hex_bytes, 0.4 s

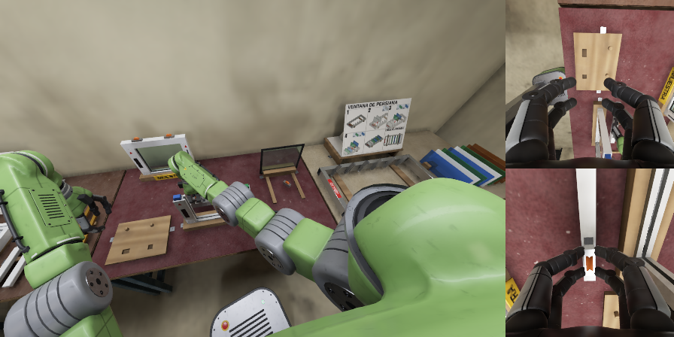R -274 726 448, 0 100 0, 18 0 -98, 9, tips 18 -13 146, 18 13 146, -18 13 145, -18 -13 146. L -511 533 243, 0 100 0, -18 0 98, 40, tips 18 28 147, 18 -28 146, -18 -29 146, -18 28 147. Base. Camera 797, 0 75 66, 100 0 0

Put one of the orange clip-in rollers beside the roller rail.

8597EE83481A80A800FFF800800800800800800800800800800800800800800800800800800AD4800800800800800800800800800800800800800800800
